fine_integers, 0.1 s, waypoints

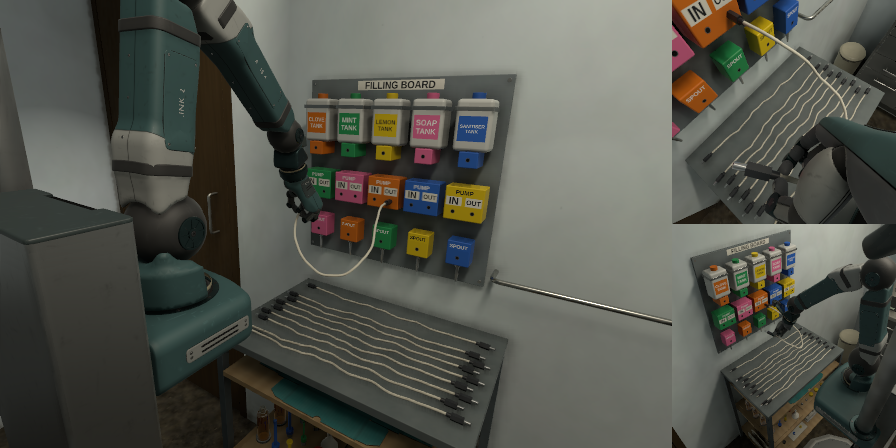R 480 79 339, 30 63 -71, 21 -77 -60, 0, tips 18 34 107, 20 51 108, 7 45 62. Base. Camera -251 -489 591, 82 50 -28, 53 -85 3
48017,7883,33908,-24137,-1321,-4693,0,1751,3428,10655,1952,5055,10808,669,4497,6250,0,0,0

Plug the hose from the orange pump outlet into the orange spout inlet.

54999,6823,32276,-24003,846,-4859,0,1946,4684,9951,2239,3705,9853,670,4469,6310,-12,0,4
